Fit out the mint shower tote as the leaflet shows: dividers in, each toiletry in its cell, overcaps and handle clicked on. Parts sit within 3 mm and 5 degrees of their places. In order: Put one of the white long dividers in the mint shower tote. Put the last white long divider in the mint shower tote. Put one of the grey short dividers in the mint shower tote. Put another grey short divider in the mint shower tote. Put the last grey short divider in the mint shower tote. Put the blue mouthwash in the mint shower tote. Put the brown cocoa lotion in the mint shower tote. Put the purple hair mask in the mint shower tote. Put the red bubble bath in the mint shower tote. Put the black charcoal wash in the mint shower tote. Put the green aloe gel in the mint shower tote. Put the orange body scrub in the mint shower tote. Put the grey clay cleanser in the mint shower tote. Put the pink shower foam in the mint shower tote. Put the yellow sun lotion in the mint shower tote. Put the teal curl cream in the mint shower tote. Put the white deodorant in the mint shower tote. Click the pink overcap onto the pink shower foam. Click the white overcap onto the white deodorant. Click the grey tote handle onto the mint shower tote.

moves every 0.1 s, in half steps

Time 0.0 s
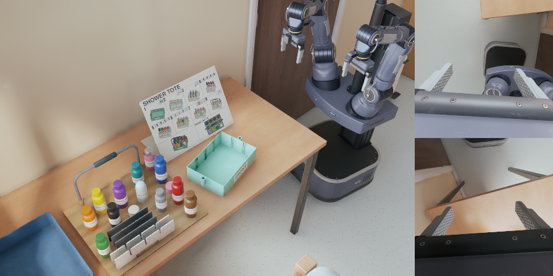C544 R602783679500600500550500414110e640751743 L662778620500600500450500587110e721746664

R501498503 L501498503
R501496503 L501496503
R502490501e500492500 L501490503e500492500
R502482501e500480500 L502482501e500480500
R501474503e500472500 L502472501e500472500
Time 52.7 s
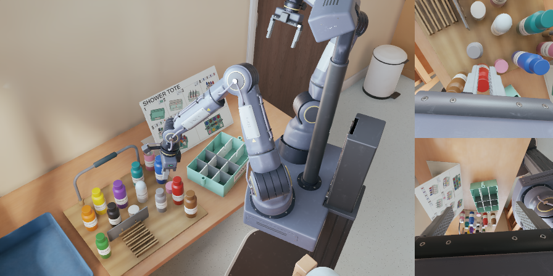C544 R580737635476592470578500437110e629685582 L461807510481598496476500597017e532696515

L405482412499460502500
L404482413500460500500
L404486413500460500500
L410494417499462502500e427544491
L416500422499464502500e428550489
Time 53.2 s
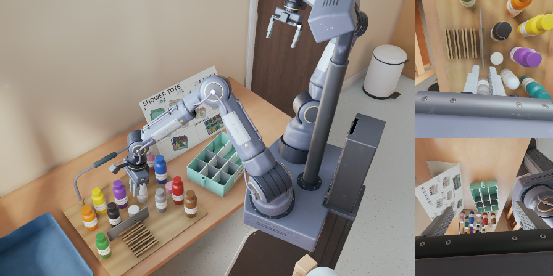C544 R580737635476592470578500437110e629685582 L436804487484598489442500582017e512704512

L441512444500476500500e441542489
L465522465500486500500
L484516484499492502500
L496504494
hold
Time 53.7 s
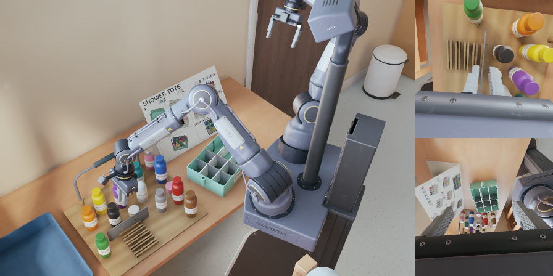C544 R580737635476592470578500437110e629685582 L429807481485598487434500575017e503711510

L503500499
hold
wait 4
L503524499
L503554499
L501578496
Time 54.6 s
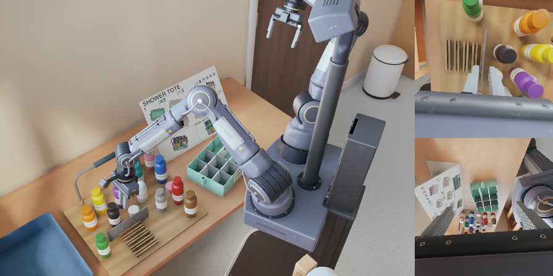C544 R580737635476592470578500437110e629685582 L429813481485598486434500575017e501714510

L501584498
L503588499
L503586499
L501566498e476544503
L501548498502500501483e482534503
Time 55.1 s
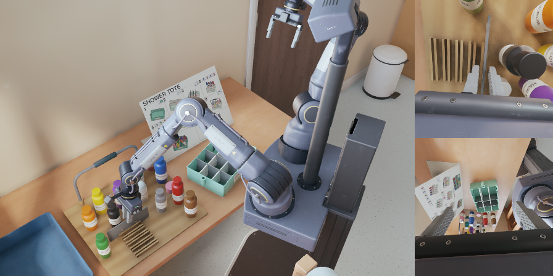C544 R580737635476592470578500437110e629685582 L429835481485598486434501575017e493726510

L501524498
L501508498
hold
L503498499
hold
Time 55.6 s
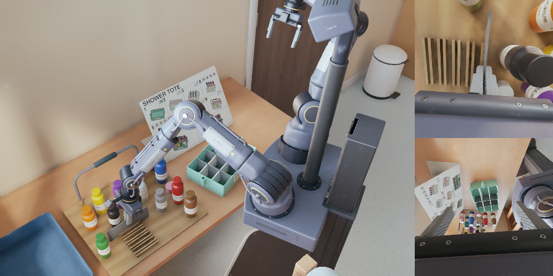C544 R580737635476592470578500437110e629685582 L429839481485598487434500575003e491728510

hold
hold
L501468498
L501432498
L506400502500502500500
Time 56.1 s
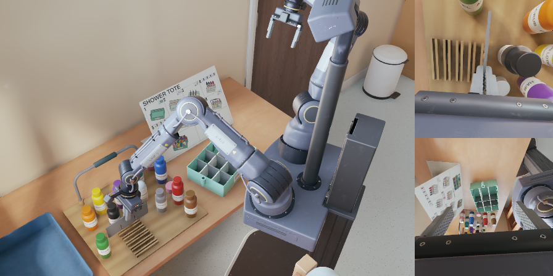C544 R580737635476592470578500437110e629685582 L429829481485598487434500575003e494724510

L512382508500504500500
L525378521500508500500
L539382534500514500500e578430511
L560400554498522499500
L576424570499528497500
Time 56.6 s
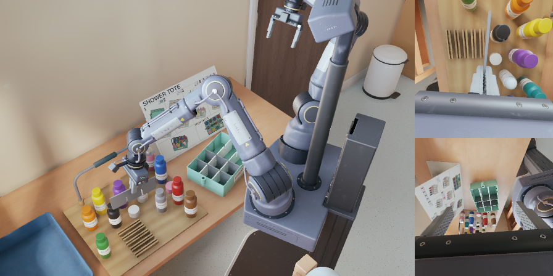C544 R580737635476592470578500437110e629685582 L440799491483598489445500584003e513704512

L587454580499532497500
L596478585500536500500
L601498590500538500500
L599506590501538498500e585482511
L599510590501538498500e580488512
